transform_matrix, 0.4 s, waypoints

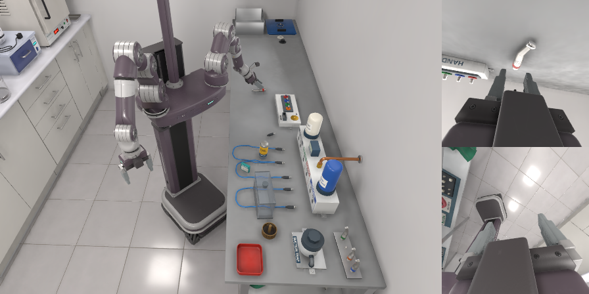R 317 -437 282, 0 0 -100, 0 -100 0, 94. L -37 657 53, 40 58 -71, -82 57 0, 40. Base. Camera 1118 -672 1197, -54 45 -71, 65 76 -1
right matrix: 1.000 0.000 -0.001 0.317 0.000 -1.000 0.001 -0.437 -0.001 -0.001 -1.000 0.282; gripper: 0.094
left matrix: -0.408 -0.819 0.403 -0.037 -0.581 0.574 0.577 0.657 -0.704 0.001 -0.710 0.053; gripper: 0.040
base: 0.000 0.000 0.000

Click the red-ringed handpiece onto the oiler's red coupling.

right matrix: 1.000 0.000 -0.001 0.317 0.000 -1.000 0.001 -0.436 -0.001 -0.001 -1.000 0.282
left matrix: -0.417 -0.810 0.413 -0.037 -0.575 0.587 0.570 0.660 -0.704 0.001 -0.710 0.019
